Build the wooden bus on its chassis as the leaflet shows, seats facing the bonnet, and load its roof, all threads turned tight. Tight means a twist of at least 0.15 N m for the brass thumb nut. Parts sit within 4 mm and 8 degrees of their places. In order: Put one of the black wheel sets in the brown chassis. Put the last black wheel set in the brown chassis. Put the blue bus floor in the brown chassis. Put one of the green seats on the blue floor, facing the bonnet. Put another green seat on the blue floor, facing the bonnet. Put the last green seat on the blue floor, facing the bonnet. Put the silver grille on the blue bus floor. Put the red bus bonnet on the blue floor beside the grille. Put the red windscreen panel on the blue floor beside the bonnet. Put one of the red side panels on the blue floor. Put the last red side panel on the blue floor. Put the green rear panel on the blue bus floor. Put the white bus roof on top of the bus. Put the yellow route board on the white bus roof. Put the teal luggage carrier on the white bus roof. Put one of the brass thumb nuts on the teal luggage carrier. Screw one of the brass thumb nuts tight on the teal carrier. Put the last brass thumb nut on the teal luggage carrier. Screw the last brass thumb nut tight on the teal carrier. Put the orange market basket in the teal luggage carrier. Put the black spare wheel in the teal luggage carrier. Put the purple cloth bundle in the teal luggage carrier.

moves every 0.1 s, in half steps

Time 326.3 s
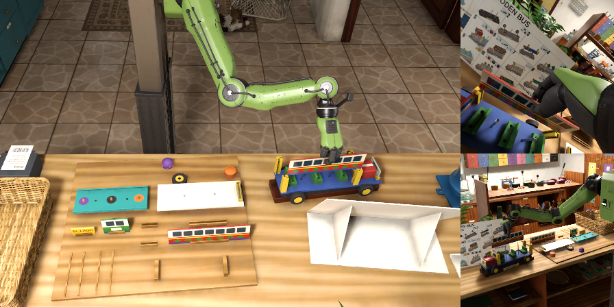C546 R590742486499600499514499401000t516539624i524554626m506554625r490543556e515710524

hold
hold
hold
R500492500
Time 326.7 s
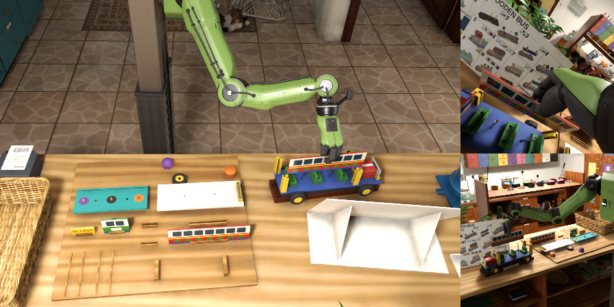C546 R590740486500600499514499401000t516539624i524554626m506554625r490543556e515710524

R500486500500498503500
hold
hold
R500500500
hold
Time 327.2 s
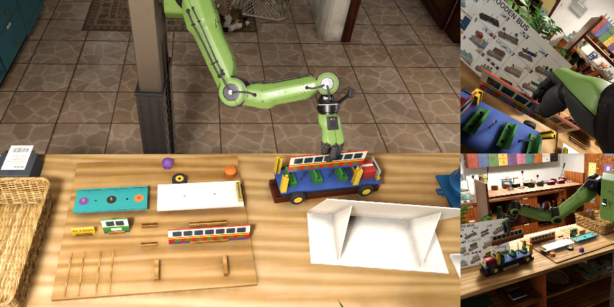C546 R590738486498600499515499401000t516539624i524554626m506554625r490543556e516710524

R502498501
R500492503498500499500
R500486503
R499488502
